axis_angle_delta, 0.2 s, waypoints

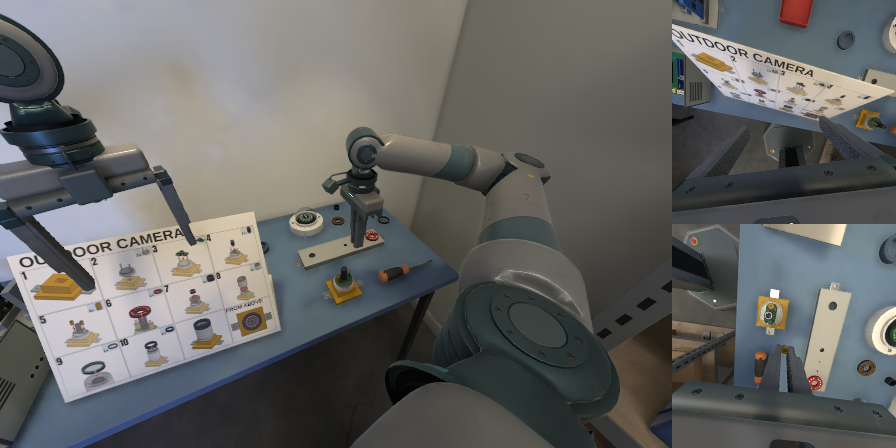R 414 -433 138, 1 -1 -100, 94 -34 1, 11. L 522 -20 289, 0 0 -100, 0 -100 0, 128. Base. Camera 117 -63 550, 57 -56 -60, -70 -72 0

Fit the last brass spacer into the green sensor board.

right position: -2.5 4.4 -1.2; rotation: 0.75 0.66 0.03 0.7; gripper: 0.8
left position: 0.0 0.0 0.0; rotation: -0.96 -0.29 -0.02 0.1
base: 0.0 0.0 0.0
